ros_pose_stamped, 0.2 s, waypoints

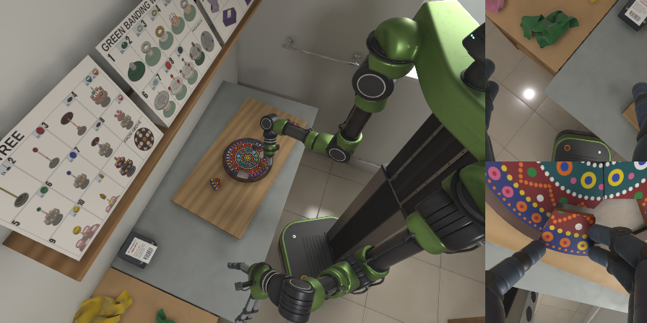R 329 -377 72, 0 -1 -100, -10 -99 1, 40, tips 0 -28 145, 12 30 147, -12 29 147. L 575 260 436, 57 4 -82, 7 -100 0, 126, tips 0 75 145, 12 -74 147, -12 -74 147. Base. Camera 579 374 1357, -8 -51 -86, -99 15 0
right_pose: {position: {x: 0.3291, y: -0.3769, z: 0.0725}, orientation: {x: 0.999, y: -0.050, z: -0.001, w: 0.003}}
right_gripper: {position: 0.0404}
right_thumb: {thumb_x: 0.0000, thumb_y: -0.0284, thumb_z: 0.1448}
right_index: {index_x: 0.0115, index_y: 0.0295, index_z: 0.1466}
right_middle: {middle_x: -0.0115, middle_y: 0.0288, middle_z: 0.1466}
left_pose: {position: {x: 0.5751, y: 0.2596, z: 0.4359}, orientation: {x: -0.954, y: -0.035, z: -0.299, w: 0.011}}
left_gripper: {position: 0.1261}
left_thumb: {thumb_x: 0.0000, thumb_y: 0.0752, thumb_z: 0.1454}
left_index: {index_x: 0.0115, index_y: -0.0741, index_z: 0.1465}
left_middle: {middle_x: -0.0115, middle_y: -0.0741, middle_z: 0.1465}
base: {forward: 0.0000, left: 0.0000, turn_left: 0.000}

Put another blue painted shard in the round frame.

right_pose: {position: {x: 0.3291, y: -0.3787, z: 0.0606}, orientation: {x: 0.999, y: -0.049, z: 0.002, w: 0.002}}
right_gripper: {position: 0.0255}
right_thumb: {thumb_x: 0.0000, thumb_y: -0.0211, thumb_z: 0.1430}
right_index: {index_x: 0.0115, index_y: 0.0229, index_z: 0.1454}
right_middle: {middle_x: -0.0115, middle_y: 0.0221, middle_z: 0.1453}
left_pose: {position: {x: 0.5752, y: 0.2593, z: 0.4361}, orientation: {x: -0.954, y: -0.035, z: -0.298, w: 0.011}}
base: {forward: 0.0004, left: 0.0005, turn_left: 0.000}
